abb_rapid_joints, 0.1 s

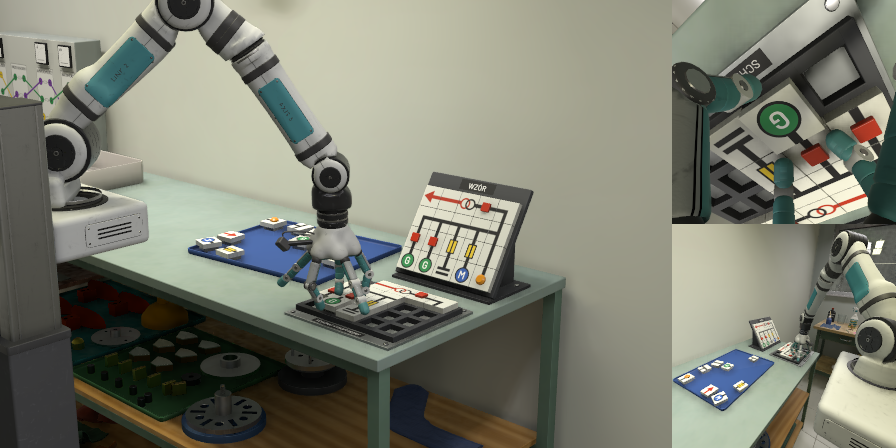R joints 44 36 111 3 32 -47, 426 -342 904, 4 0 -100, 100 0 4, 70, tips 0 -40 147, 113 -37 129, 26 35 147, -27 36 147, -113 -37 128. Torso joints 744. Base. Camera -882 -1652 1574, 68 68 -27, 70 -71 -1
MoveAbsJ [44.0,36.2,110.6,3.3,31.7,-46.9], vmax, fine, tool0;
g_MoveTo 69.6;
Set_thumb [0.0,-39.7,146.6];
Set_index [113.1,-36.8,128.9];
Set_middle [25.9,35.5,146.9];
Set_ring [-26.6,36.2,146.8];
Set_little [-113.5,-37.0,128.4];
Set_torso [744.2];
Set_base [0.0,0.0,0.0];

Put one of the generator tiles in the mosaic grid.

MoveAbsJ [44.0,34.1,110.9,3.0,33.7,-46.6], vmax, fine, tool0;
g_MoveTo 55.7;
Set_thumb [0.0,-31.7,146.6];
Set_index [113.4,-36.4,128.5];
Set_middle [20.9,28.5,146.9];
Set_ring [-21.6,30.2,146.8];
Set_little [-112.6,-37.0,129.2];
Set_base [-0.1,0.0,0.0];
